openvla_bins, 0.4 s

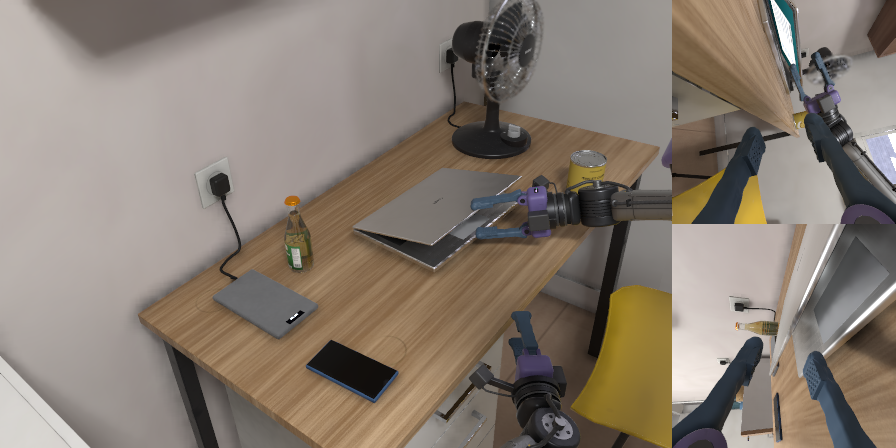R 278 -10 1178, -94 11 33, 25 88 41, 45. L 302 178 1010, 7 -56 82, -8 -83 -56, 44. Camera 743, -8 -83 -56

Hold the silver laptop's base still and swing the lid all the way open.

112 129 134 128 129 129 115 127 130 129 128 128 128 127
